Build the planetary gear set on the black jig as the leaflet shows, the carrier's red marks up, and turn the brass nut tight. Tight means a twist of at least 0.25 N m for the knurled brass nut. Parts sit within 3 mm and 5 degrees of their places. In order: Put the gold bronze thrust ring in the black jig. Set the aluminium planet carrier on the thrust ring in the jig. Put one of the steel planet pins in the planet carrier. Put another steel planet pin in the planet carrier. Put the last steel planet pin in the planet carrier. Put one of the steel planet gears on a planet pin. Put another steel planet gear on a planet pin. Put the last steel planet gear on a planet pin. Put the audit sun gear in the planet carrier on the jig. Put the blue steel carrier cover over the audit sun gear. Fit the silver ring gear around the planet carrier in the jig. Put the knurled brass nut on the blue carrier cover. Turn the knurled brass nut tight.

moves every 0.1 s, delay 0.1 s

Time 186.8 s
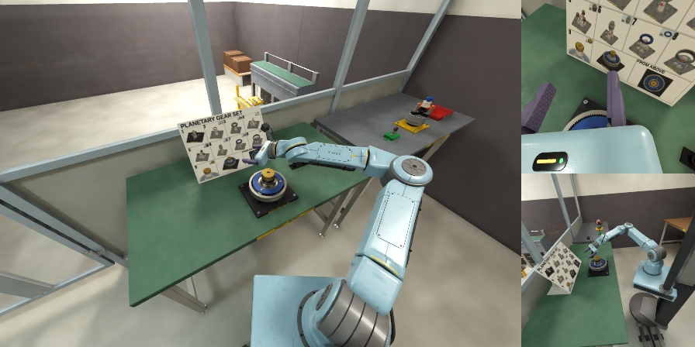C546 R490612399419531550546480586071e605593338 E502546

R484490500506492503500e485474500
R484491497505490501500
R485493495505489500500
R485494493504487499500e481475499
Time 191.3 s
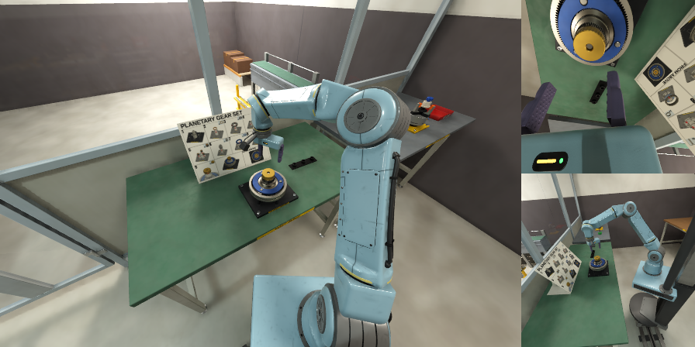C546 R500614384500600500408500539071e552541324 E502546

R501533485500449500500e514510511
R503530485500449500500e514511510
R506526486500449500500e516511508
R508521487500449500500e517510507
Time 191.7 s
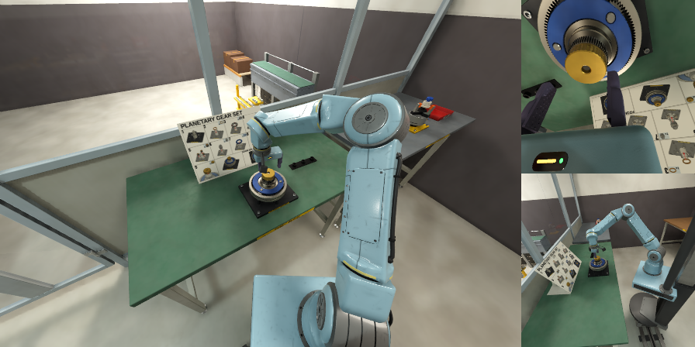C546 R500628377500600500408500462071e558546328 E502546

R510514490499452500500
R511509492499456500493
R510504496500466500500
R507501499500476500460
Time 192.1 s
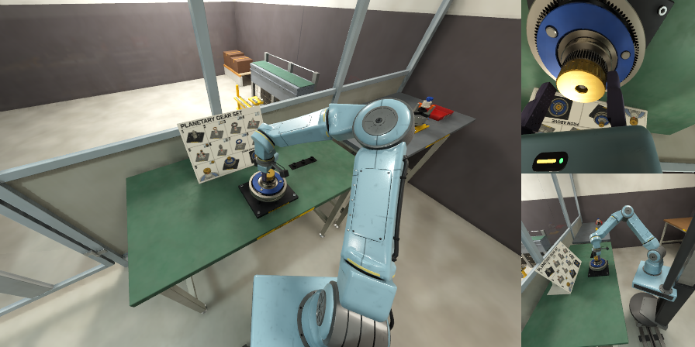C546 R504635373500600500457500410070e565549330 E502546

R504501502500486500460
R502501504500496500460
R500500501500500500460
R500500501500501500490
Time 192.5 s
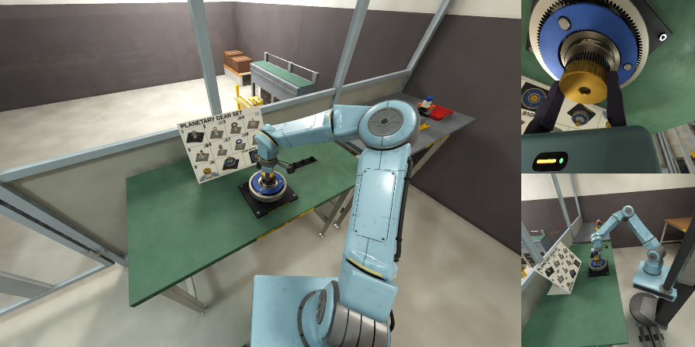C546 R506636373500600500479500402055e567550331 E502546

R500500501500500500490
R500500501500500500490
hold
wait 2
R498500501500510500500e499502502
